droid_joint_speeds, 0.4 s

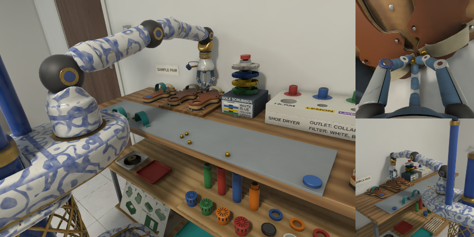R joints 3 71 1 32 4 77 -35, 715 -14 70, 1 8 -100, 86 51 5, 10, tips 0 -15 147, 9 5 145, -12 7 147. Torso joints 540. Base. Camera -159 -640 370, 66 64 -40, 66 -74 -10

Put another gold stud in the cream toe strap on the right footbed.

[0.15, 0.10, 0.15, -0.15, 0.15, 0.10, -0.13, 1.00, 0.000, 0.000, 0.000, 0.000, 0.000, 0.000, 0.000, 0.000, 0.000, 0.000, 0.000, 0.000, 0.000]
